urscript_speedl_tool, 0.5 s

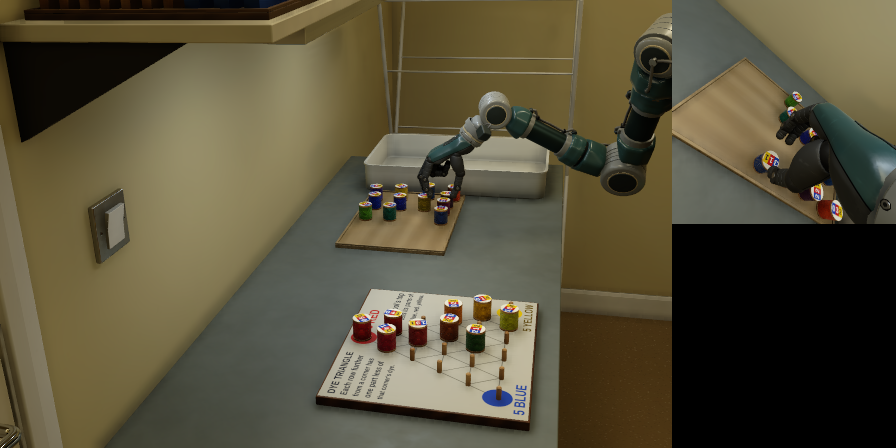R 223 618 1751, -5 100 0, -98 -5 20, 38, tips 15 20 125, 24 73 125, 6 73 125, -10 40 66, -21 39 59. Base. Camera 708, -1 37 93, 100 4 0

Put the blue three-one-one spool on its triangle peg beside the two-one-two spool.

speedl(in_tool([-0.013, -0.001, 0.009, 0.01, -0.01, 0.03]), a=5)
rq_move(154)
set_thumb([0.000, 0.000, 0.000])
set_index([0.000, 0.000, 0.000])
set_middle([0.000, 0.000, 0.000])
set_ring([0.000, 0.000, 0.000])
set_little([0.000, 0.000, 0.000])
set_base([0.000, 0.000, 0.000])
